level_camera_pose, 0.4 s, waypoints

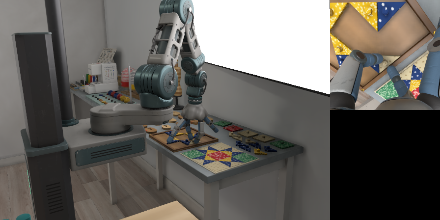R 110 431 1208, -3 100 6, 49 7 -87, 19, tips 0 -19 158, 122 0 140, 0 19 158, -121 0 140. Base. Camera 465, -1 24 97, 100 3 0
R528608552497600506549507413019t500500500i500500500m500500500r500500500 B500500500

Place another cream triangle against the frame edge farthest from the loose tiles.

R532601553498600503552504415018i501500499m500499500r498500498
